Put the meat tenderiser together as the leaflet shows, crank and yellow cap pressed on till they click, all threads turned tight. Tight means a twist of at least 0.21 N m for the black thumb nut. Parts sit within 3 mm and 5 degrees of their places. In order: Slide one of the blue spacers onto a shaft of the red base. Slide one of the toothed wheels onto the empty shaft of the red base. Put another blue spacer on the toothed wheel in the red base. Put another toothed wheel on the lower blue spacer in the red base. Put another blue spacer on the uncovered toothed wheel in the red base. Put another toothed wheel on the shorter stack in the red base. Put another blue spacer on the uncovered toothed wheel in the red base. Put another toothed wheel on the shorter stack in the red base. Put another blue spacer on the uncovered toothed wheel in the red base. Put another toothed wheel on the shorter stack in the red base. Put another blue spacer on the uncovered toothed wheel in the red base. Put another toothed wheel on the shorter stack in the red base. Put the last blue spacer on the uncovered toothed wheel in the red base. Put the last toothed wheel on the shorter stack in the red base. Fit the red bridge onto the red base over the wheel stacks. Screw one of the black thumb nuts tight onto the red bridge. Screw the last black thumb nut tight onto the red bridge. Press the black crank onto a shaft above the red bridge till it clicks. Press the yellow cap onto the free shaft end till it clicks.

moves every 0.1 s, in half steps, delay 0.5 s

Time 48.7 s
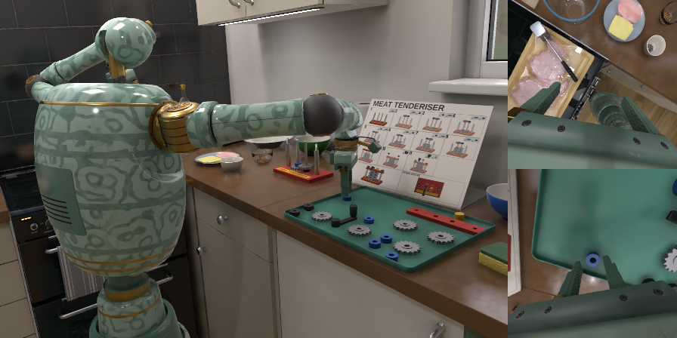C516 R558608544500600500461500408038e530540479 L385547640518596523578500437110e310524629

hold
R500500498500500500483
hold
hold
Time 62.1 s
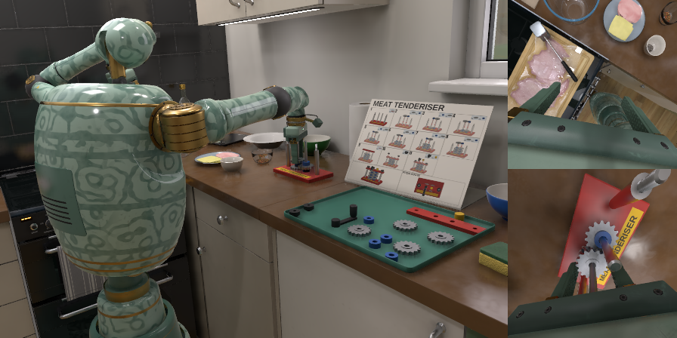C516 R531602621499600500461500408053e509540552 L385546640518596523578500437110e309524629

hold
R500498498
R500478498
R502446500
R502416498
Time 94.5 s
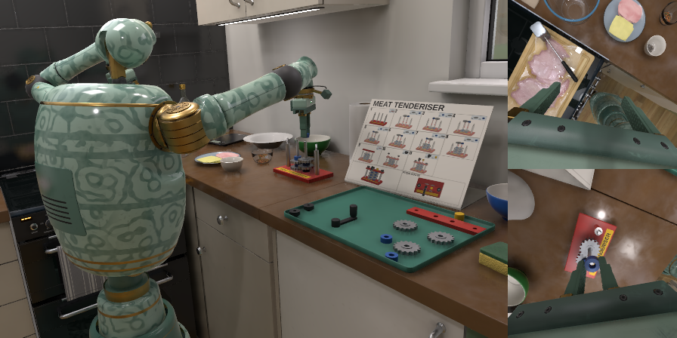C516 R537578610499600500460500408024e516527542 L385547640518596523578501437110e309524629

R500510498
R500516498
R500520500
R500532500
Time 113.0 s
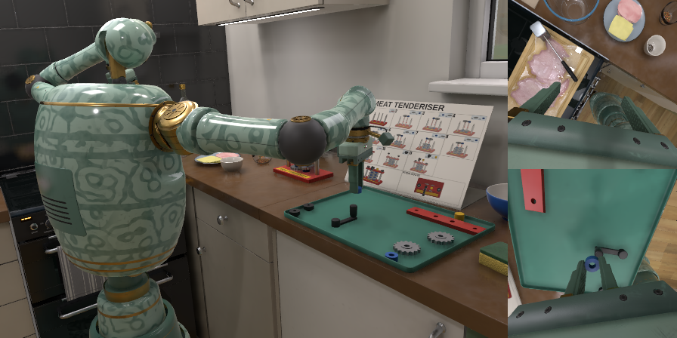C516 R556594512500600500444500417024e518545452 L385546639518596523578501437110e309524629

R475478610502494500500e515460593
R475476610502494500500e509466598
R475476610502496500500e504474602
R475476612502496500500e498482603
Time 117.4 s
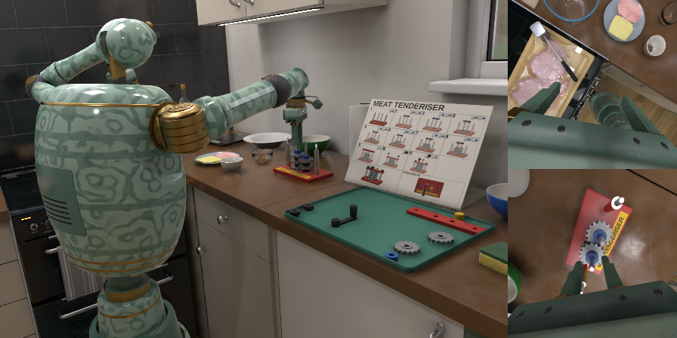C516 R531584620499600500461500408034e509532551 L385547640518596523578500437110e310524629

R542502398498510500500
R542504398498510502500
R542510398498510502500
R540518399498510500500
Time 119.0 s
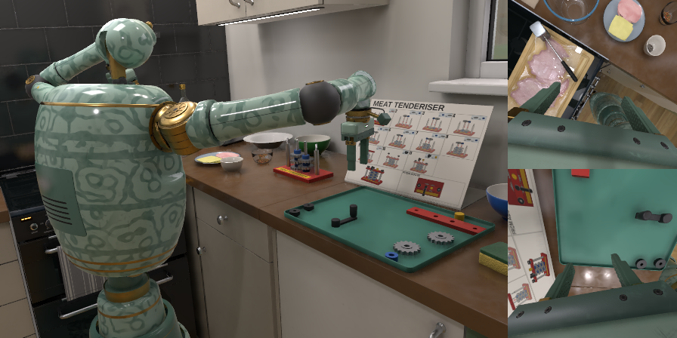C516 R566588537499600501436500423067e529533477 L385546640518596523578500437110e309524629

R541520403500510500500
R541520403500510498500
R541520401498510498500
R541520401498510500500
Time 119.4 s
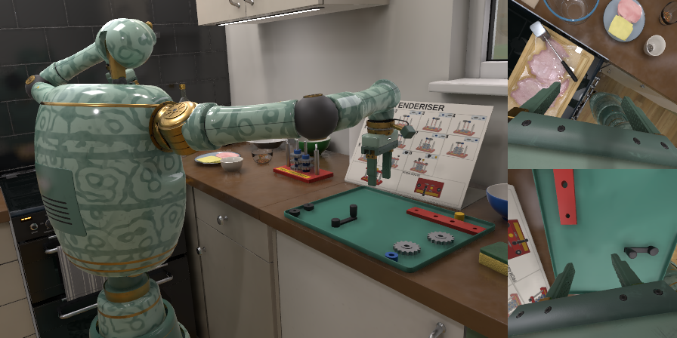C516 R575593516499600501430500428067e525538465 L385547640518596523578500437110e309524629

R541520403498510500500
R539524407500510498500
R532534428500508498500
R521540453498506498500
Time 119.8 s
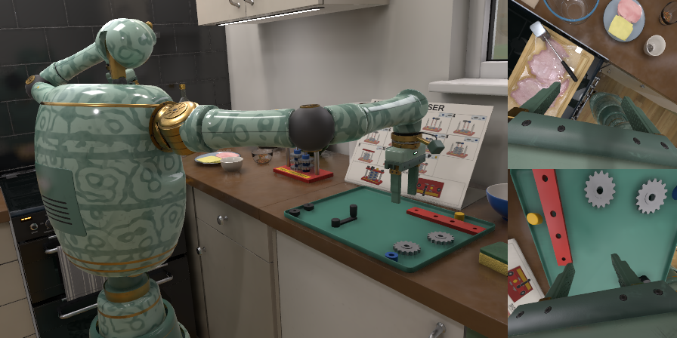C516 R584597495500600501425500434067e522542458 L385546640518596523578500437110e309524629

R512528478
hold
R500500500
hold
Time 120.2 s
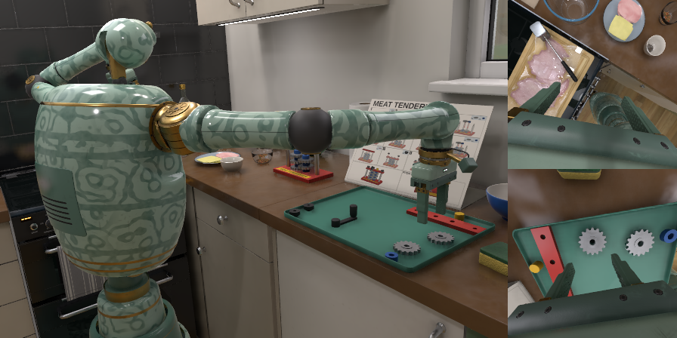C516 R592603474499600501420500440067e522543458 L385546640518596523578500437110e309524629

hold
hold
R498500502
hold
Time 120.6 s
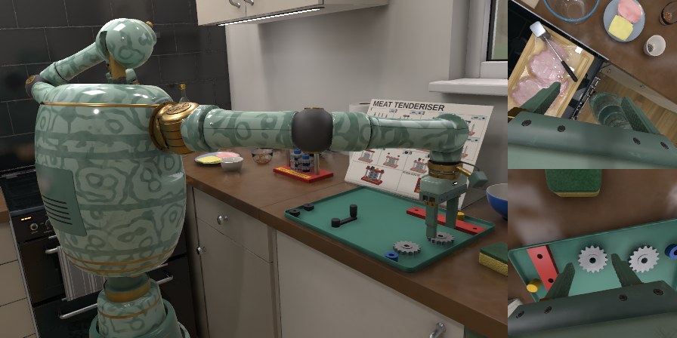C516 R594608470500600500419500441067e523544460 L385547640518596523578500437110e309524629

hold
hold
R500512498
R502522498
R502522498
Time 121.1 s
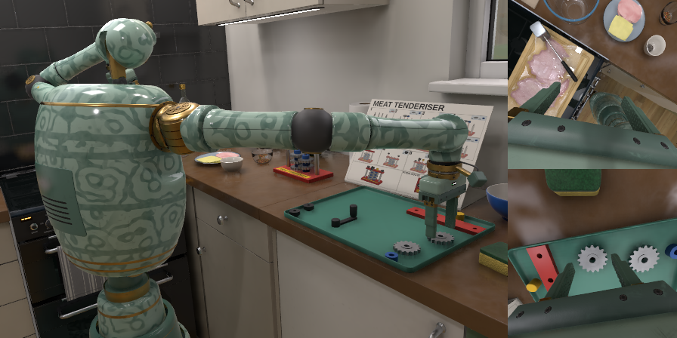C516 R594608470500600500419500441067e523544460 L385547640518596523578500437110e310524629

R500514500
hold
R500500500
R500500500502500500484
hold
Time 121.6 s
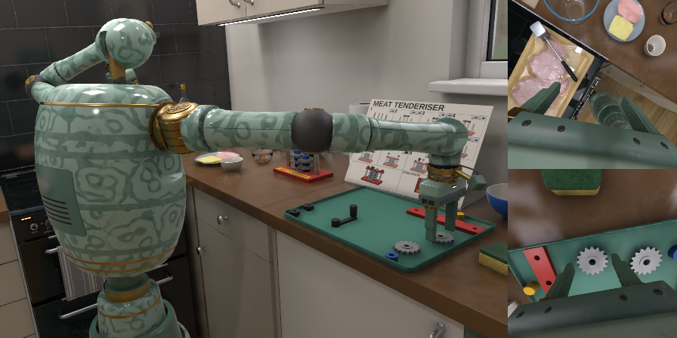C516 R594610470500600500419500441067e524545461 L385546640518596523578500437110e310524629

hold
R500498498500500500496
hold
hold
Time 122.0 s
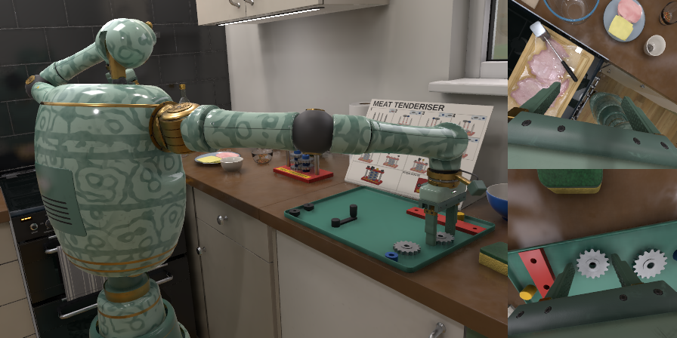C516 R594612470500600500419500441067e524545461 L385546640518596523578500437110e310524629

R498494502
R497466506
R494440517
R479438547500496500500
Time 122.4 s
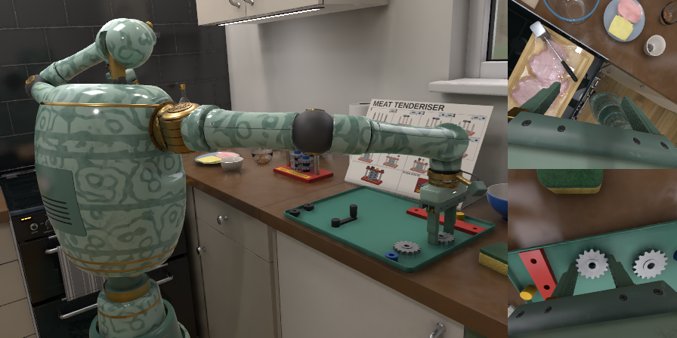C516 R594612470500600501419500441053e524545461 L385547640518596523578500437110e309524629

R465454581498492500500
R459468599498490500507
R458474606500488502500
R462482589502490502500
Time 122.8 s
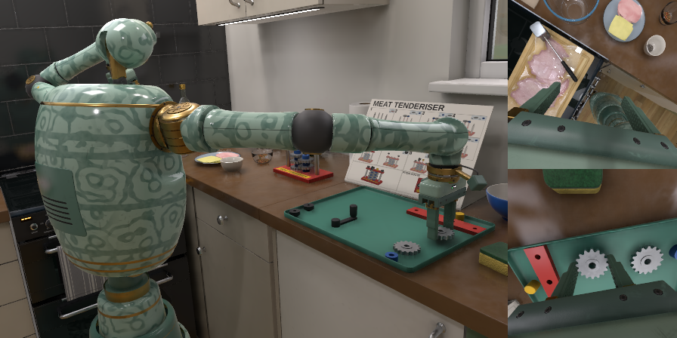C516 R594608471500600501419501441053e523545460 L385546640518596523578501437110e309524629

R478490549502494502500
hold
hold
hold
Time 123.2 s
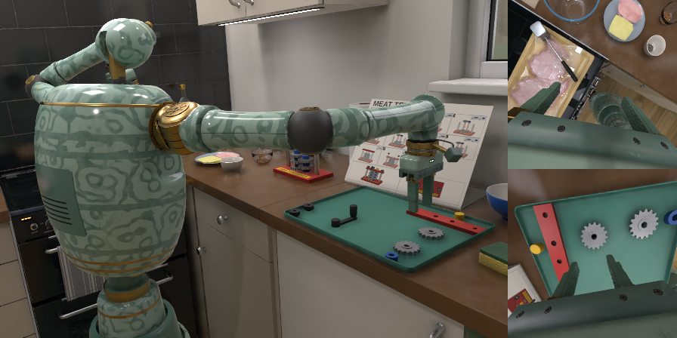C516 R587598488501600500423500436050e521543457 L385547640518596523578501437110e310524629

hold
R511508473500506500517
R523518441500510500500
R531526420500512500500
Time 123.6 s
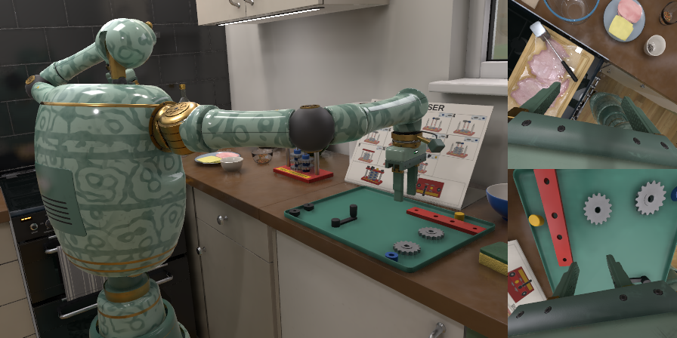C516 R583596497500600500425500433050e522543458 L385546640518596523578501437110e310524629

R533532418500512500500
R525540437500510500500
R515544460498506498500
R508530481
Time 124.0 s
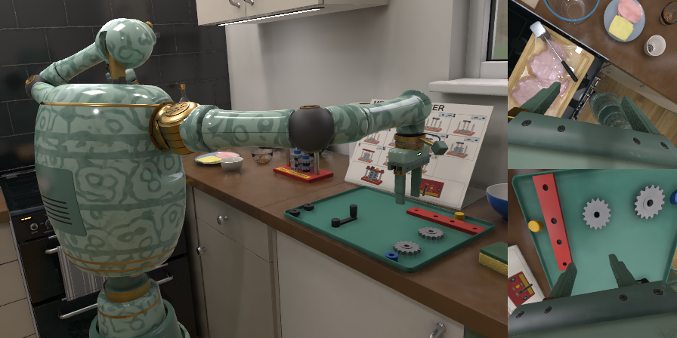C516 R585598493500600500424500436067e522543458 L385547640518596523578500437110e309524629

hold
hold
hold
hold
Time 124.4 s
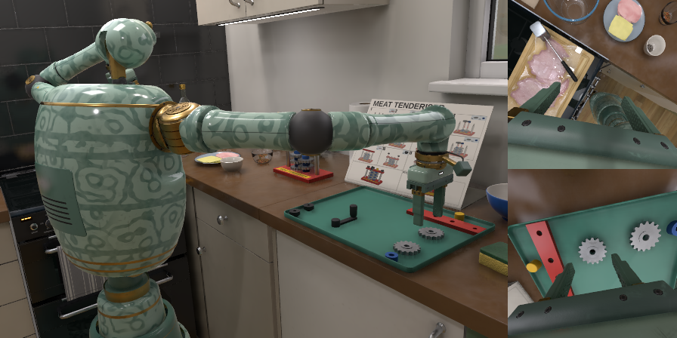C516 R591606478499600501419500442067e522544458 L385546639518596523578500437110e309524629

R500512498
R500522496
R500520498
R500512500
R500506500
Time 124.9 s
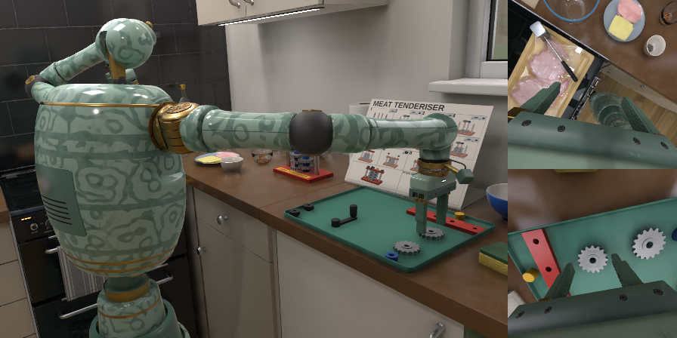C516 R592608477500600500418500442067e522545459 L385546640518596523578500437110e309524629

hold
hold
R498500500502500502483
hold
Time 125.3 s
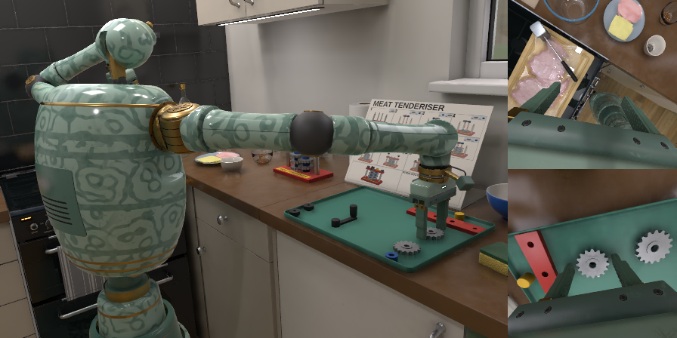C516 R592612476500600500419500442067e523545459 L385546639518596523578501437110e310524629

R500498500500500500500
R500498500
R498494500
R496468504500500500496
R494442515
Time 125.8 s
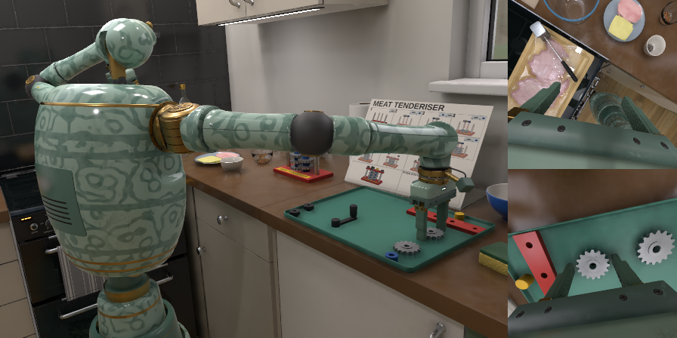C516 R592613476500600500418500442059e523545459 L385546640518596523578500437110e310524629

R483440544500496500500
R470452574500492500500
R463464593500488500500
R459472599500488502500
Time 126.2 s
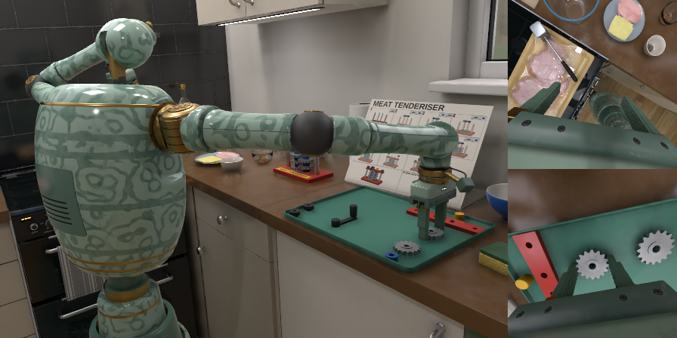C516 R592612476500600500418500442053e523545459 L385547640518596523578501437110e310524629

R458476602500488502500
R458478602502488502500
R458478602502488502500e516482530
R457478600500488500500e519478538
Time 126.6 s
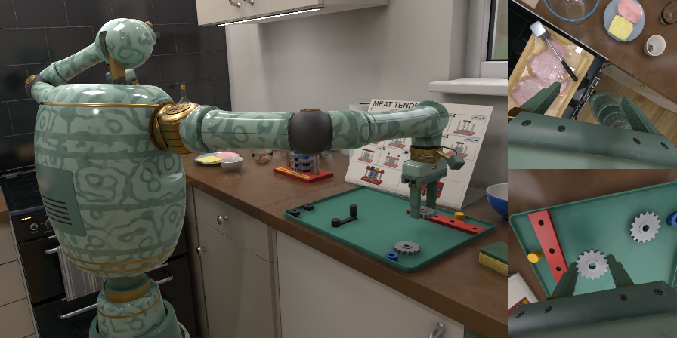C516 R588601485500600500420500440053e522544457 L385546639518596523578501437110e310524629

R459476599500488500500e520478546
R459478599502488502500e518482548
R460476601502488502500e516480554
R460476601500488500500e515478563
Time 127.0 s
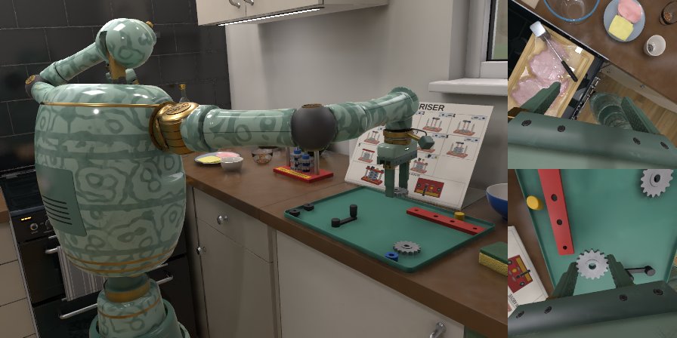C516 R579595507500600500426500433053e524542461 L385547640518596523578501437110e310524629

R459476599500488500500e514478567
R457478600502488500500
R459476599502488500500
R459476599502488500500
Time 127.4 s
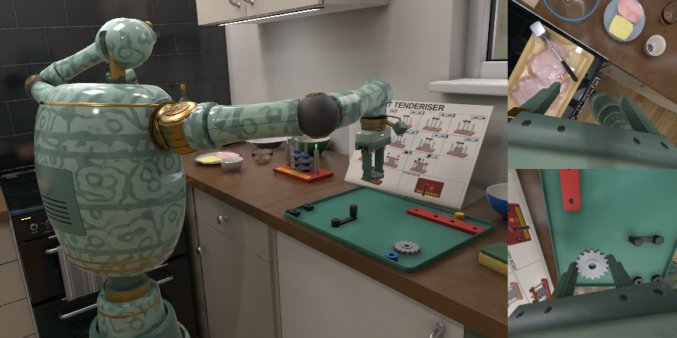C516 R571591528500600500432500426053e527538471 L385547640518596523578501437110e309524629

R459476599500488500500
R459476599500488500500
R457478600502488502500
R457480600502488500500
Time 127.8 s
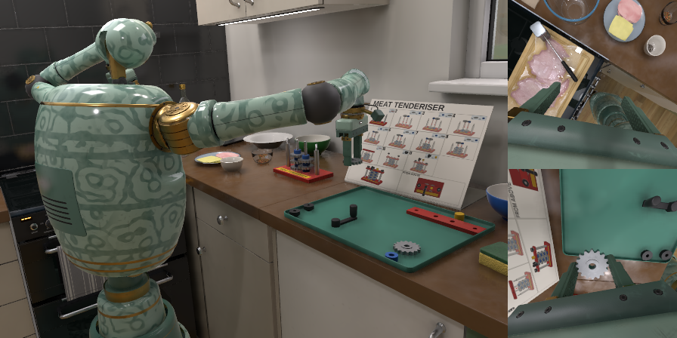C516 R562586550500600500439500421053e531533485 L385547640518596523578501437110e310524629

R459482599502488500500
R460484601502488500500
R460488601502490500500
R461492595502490498500
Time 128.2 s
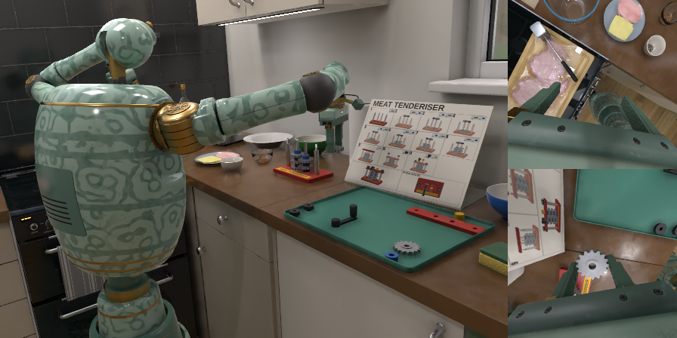C516 R553581572499600500447499415053e530529504 L385546640518596523578501437110e310524629

R469504576502490498500
R480516551500492500500
R491512523
hold
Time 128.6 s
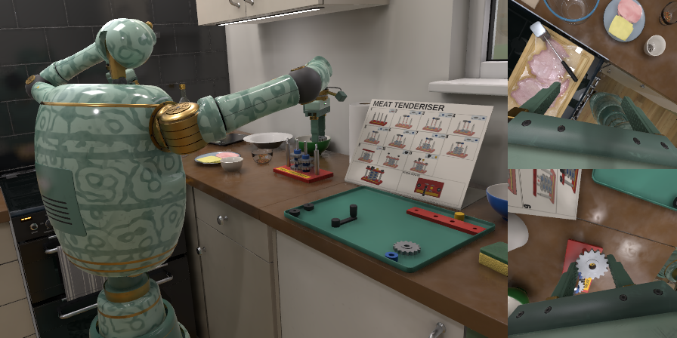C516 R544577594499600500454500411053e525527524 L385547640518596523578501437110e310524629

hold
hold
hold
R500500500
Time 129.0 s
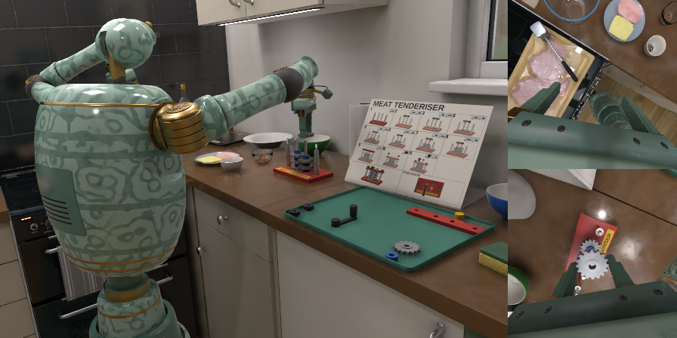C516 R537578611499600500461500408053e516528542 L385547640518596523578501437110e310524629

R500504498
R500510498
R502514500
R500518500
R498524500
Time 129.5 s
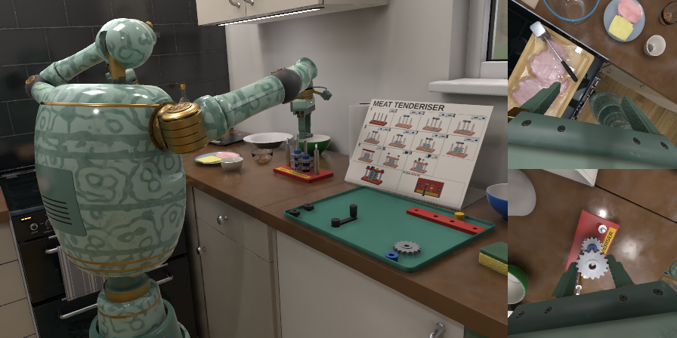C516 R537578611499600500461500408053e515528543 L385547640518596523578500437110e310524629

R500532498
R500542500
R500546500
R500540500
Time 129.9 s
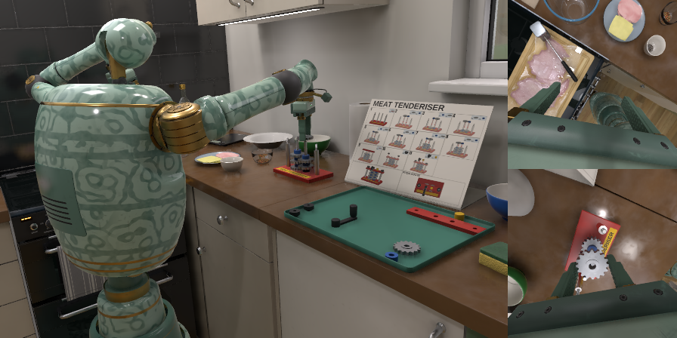C516 R537580611499600500461500408053e516529543 L385547640518596523578500437110e309524629

R500526500
R500512498
R500504498
hold
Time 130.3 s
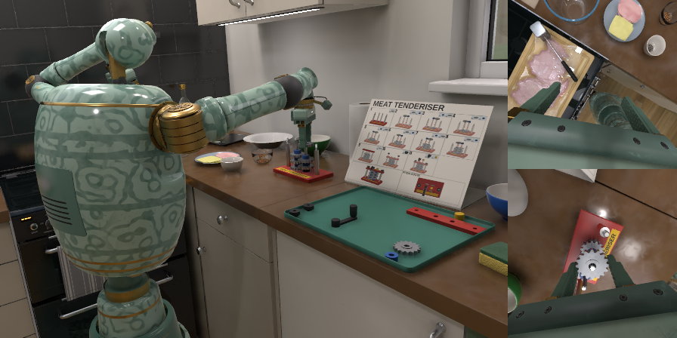C516 R537587611499600500461500408053e517533542 L385547640518596523578500437110e309524629

hold
hold
hold
hold
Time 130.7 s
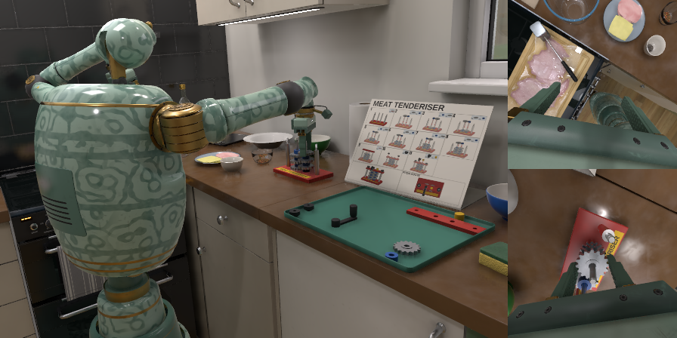C516 R537594611499600500461500408053e518537542 L385547640518596523578500437110e310524629

R500496498
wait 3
R500500500500500500510
hold
hold
R498498498
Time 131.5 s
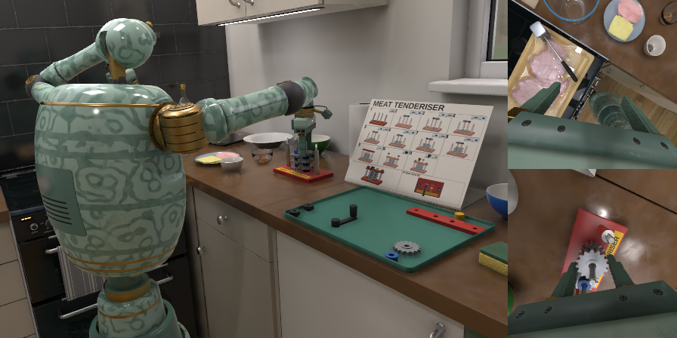C516 R537594611499600500461500408053e518536542 L385547640518596523578500437110e309524629

R498480498
R500448498
R502428484500504500500
R505430457500514500500
R512450430500524500500
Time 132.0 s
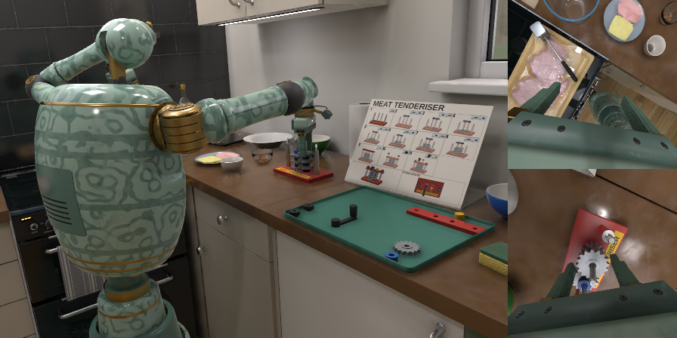C516 R537594611499600500461500408063e518537542 L385547640518596523578500437110e310524629

R516476410500532500500
R517494401500536500475
R514502400500538502500
R514506400500538502500
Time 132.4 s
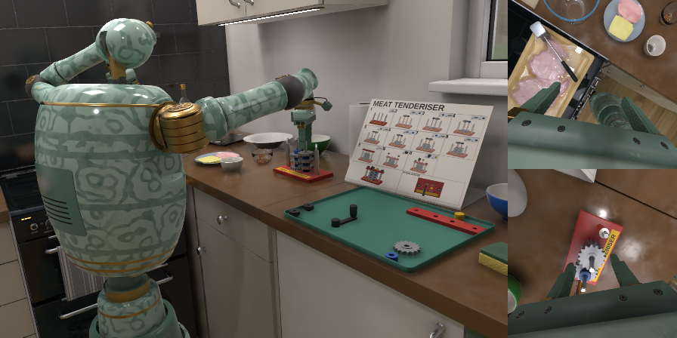C516 R537585610499600500460500408063e518531540 L385547640518596523578500437110e310524629

R514512400498538500500
R514516400498538500500
R514518400498536502500
R514518400498536502500
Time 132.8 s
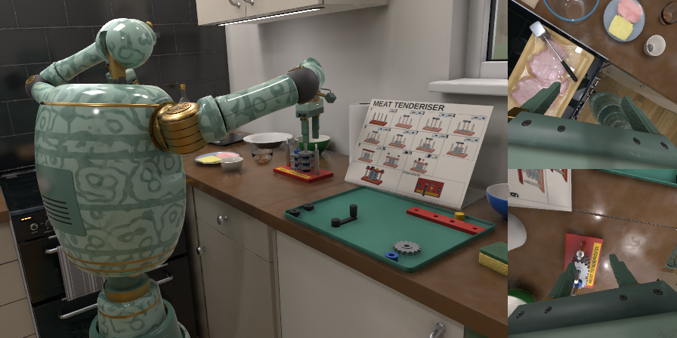C516 R540578593500600501441501419045e526527522 L385547640518596523578500437110e309524629

R516518399498538500500
R516518399498538500500
R514518400498536500500
R515518402498536500500
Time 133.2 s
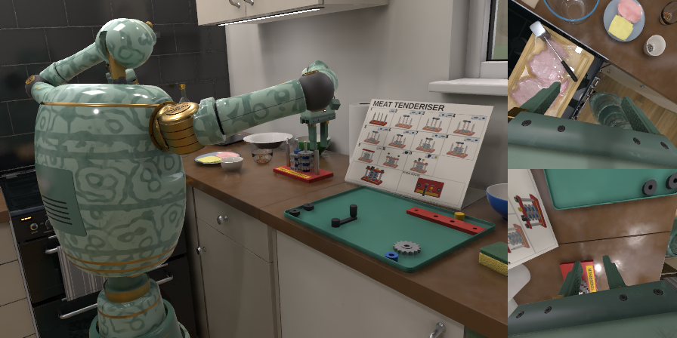C516 R543580572500600501421501439038e531530500 L385547640518596523578500437110e309524629

R515518402500536500500
R515518402500536500500
R515518402498538500500
R515518402498538500500
